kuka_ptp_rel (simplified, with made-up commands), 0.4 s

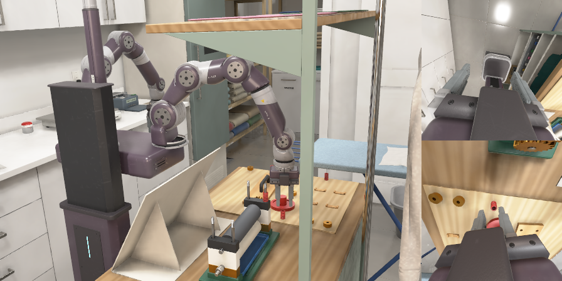R joints 78 36 33 86 0 25 83, 148 -582 71, 0 -1 -100, -33 94 -1, 31. L joints -8 24 23 98 0 35 8, 444 134 178, 0 0 -100, 0 -100 0, 94. Torso joints 770. Base. Camera -1117 -1024 693, 83 47 -28, 48 -88 -5

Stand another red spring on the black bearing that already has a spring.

R: PTP_REL {A1 -0.01, A2 1.34, A3 0.31, A4 -0.82, A5 0.04, A6 -0.84, A7 -0.03}
